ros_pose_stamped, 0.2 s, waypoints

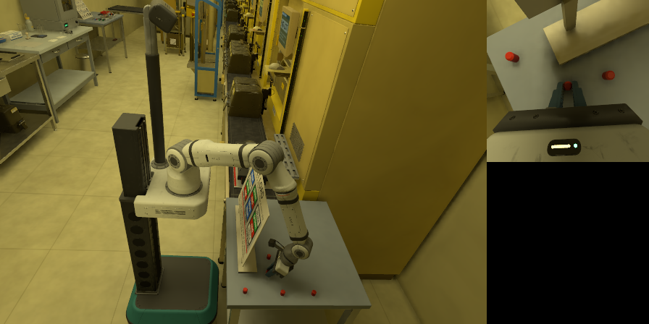R 451 -292 21, -39 13 -91, 32 95 0, 16. Base. Camera 209 -997 1048, 9 82 -56, 99 -3 10
pose: {position: {x: 0.4505, y: -0.2917, z: 0.0206}, orientation: {x: -0.160, y: -0.964, z: -0.034, w: 0.209}}
gripper: {position: 0.0164}
base: {forward: 0.0000, left: 0.0000, turn_left: 0.000}

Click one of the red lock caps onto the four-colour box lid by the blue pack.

pose: {position: {x: 0.4504, y: -0.2908, z: 0.0414}, orientation: {x: -0.160, y: -0.964, z: -0.035, w: 0.209}}
gripper: {position: 0.0082}
base: {forward: 0.0002, left: 0.0000, turn_left: 0.000}
